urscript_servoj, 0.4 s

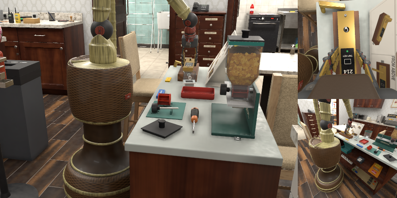R joints -26 3 44 93 31 41 -105, 457 309 842, -10 33 -94, 96 30 0, 57. Torso joints 117. Base. Camera 1109 -1416 1241, -45 83 -33, 88 48 0
servoj([-0.4474, 0.0453, 0.7689, 1.6274, 0.5401, 0.7146, -1.8396])
rq_move(144)
set_torso([0.117])
set_base([0.000, 0.000, 0.0000])

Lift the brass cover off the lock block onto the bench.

servoj([-0.4466, 0.0009, 0.7266, 1.6421, 0.5037, 0.7777, -1.7890])
rq_move(163)
set_base([0.000, 0.000, 0.0001])
